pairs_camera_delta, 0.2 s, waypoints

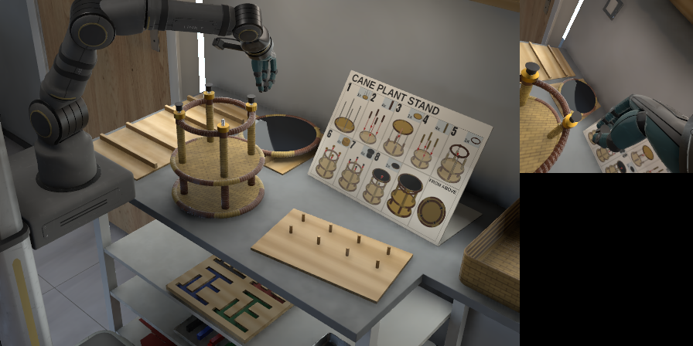R 9 -207 1625, -1 85 53, 46 -47 75, 9, tips 13 26 105, 17 46 106, 4 49 105. Base. Camera 1005, 1 -84 -53

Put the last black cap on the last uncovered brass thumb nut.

position x=+0 y=+0 z=+0 grip=-9 thumb thumb_x=+0 thumb_y=+6 thumb_z=-1 index index_x=+0 index_y=-3 index_z=-1 middle middle_x=+0 middle_y=-1 middle_z=+0 | base forward=+9 left=+33 turn_left=+0.0
